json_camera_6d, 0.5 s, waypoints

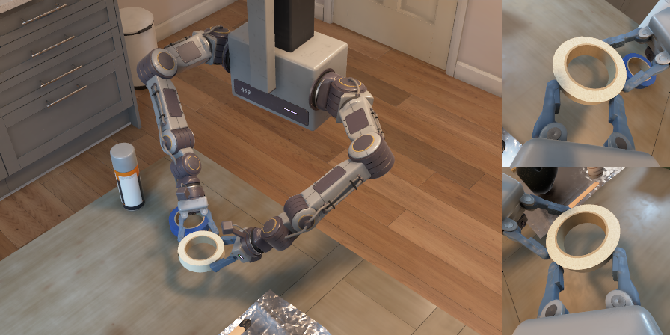R -132 169 1681, 19 96 -20, -98 17 -13, 72. L -73 208 1634, -76 33 57, 25 -66 71, 72. Base. Camera 1335, -4 -74 -67
{"right": {"position": [-0.132, 0.169, 1.681], "rotation": [0.094, -0.223, -0.970, -0.977, 0.167, -0.133], "gripper": 0.072}, "left": {"position": [-0.073, 0.208, 1.634], "rotation": [-0.604, -0.681, -0.414, 0.250, -0.655, 0.713], "gripper": 0.072}, "base": [0.000, 0.000, 0.000]}

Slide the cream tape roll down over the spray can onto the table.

{"right": {"position": [-0.198, 0.063, 1.682], "rotation": [0.164, -0.246, -0.955, -0.939, 0.259, -0.228], "gripper": 0.072}, "left": {"position": [-0.143, 0.091, 1.647], "rotation": [-0.611, -0.640, -0.465, 0.145, -0.668, 0.730], "gripper": 0.072}, "base": [0.000, 0.000, 0.000]}
